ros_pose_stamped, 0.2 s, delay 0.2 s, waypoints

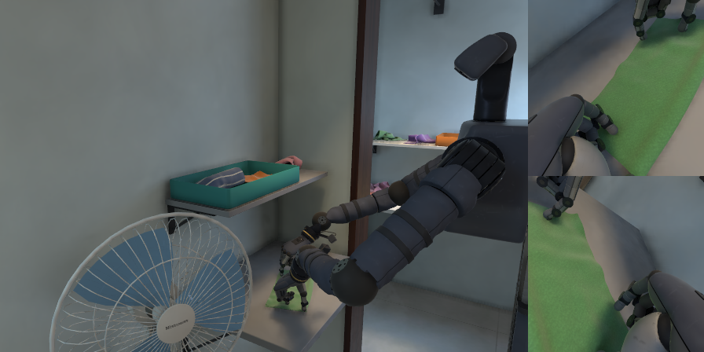R 629 -51 782, 16 10 -98, 50 85 17, 34, tips 15 13 125, 15 81 126, 6 43 75, -10 40 66, -22 39 59. L 514 129 778, -13 -16 -98, -97 21 9, 34, tips 15 -13 124, 15 -80 125, 7 -44 74, -10 -40 66, -22 -39 60. Base. Camera 19 1109 1419, 52 -83 -21, -85 -53 0
right_pose: {position: {x: 0.6293, y: -0.0513, z: 0.7816}, orientation: {x: 0.266, y: 0.959, z: 0.069, w: 0.065}}
right_gripper: {position: 0.0344}
right_thumb: {thumb_x: 0.0152, thumb_y: 0.0126, thumb_z: 0.1247}
right_index: {index_x: 0.0148, index_y: 0.0806, index_z: 0.1257}
right_middle: {middle_x: 0.0064, middle_y: 0.0433, middle_z: 0.0746}
right_ring: {ring_x: -0.0101, ring_y: 0.0403, ring_z: 0.0663}
right_little: {little_x: -0.0216, little_y: 0.0388, little_z: 0.0595}
left_pose: {position: {x: 0.5145, y: 0.1294, z: 0.7779}, orientation: {x: 0.628, y: -0.772, z: 0.020, w: 0.098}}
left_gripper: {position: 0.0337}
left_thumb: {thumb_x: 0.0147, thumb_y: -0.0133, thumb_z: 0.1243}
left_index: {index_x: 0.0148, index_y: -0.0804, index_z: 0.1252}
left_middle: {middle_x: 0.0066, middle_y: -0.0438, middle_z: 0.0744}
left_ring: {ring_x: -0.0102, ring_y: -0.0398, ring_z: 0.0659}
left_little: {little_x: -0.0216, little_y: -0.0393, little_z: 0.0598}
base: {forward: 0.0000, left: 0.0000, turn_left: 0.000}

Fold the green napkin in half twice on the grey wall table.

right_pose: {position: {x: 0.6358, y: -0.0439, z: 0.7804}, orientation: {x: 0.266, y: 0.959, z: 0.071, w: 0.066}}
right_gripper: {position: 0.0328}
right_thumb: {thumb_x: 0.0155, thumb_y: 0.0137, thumb_z: 0.1248}
right_middle: {middle_x: 0.0063, middle_y: 0.0437, middle_z: 0.0747}
right_ring: {ring_x: -0.0102, ring_y: 0.0407, ring_z: 0.0660}
right_little: {little_x: -0.0210, little_y: 0.0390, little_z: 0.0591}
left_pose: {position: {x: 0.4890, y: 0.1238, z: 0.7747}, orientation: {x: 0.628, y: -0.772, z: 0.017, w: 0.098}}
left_gripper: {position: 0.0336}
left_thumb: {thumb_x: 0.0148, thumb_y: -0.0134, thumb_z: 0.1243}
left_index: {index_x: 0.0149, index_y: -0.0794, index_z: 0.1252}
left_middle: {middle_x: 0.0066, middle_y: -0.0435, middle_z: 0.0745}
left_ring: {ring_x: -0.0103, ring_y: -0.0397, ring_z: 0.0659}
left_little: {little_x: -0.0214, little_y: -0.0393, little_z: 0.0598}
base: {forward: -0.0009, left: 0.0000, turn_left: 0.000}
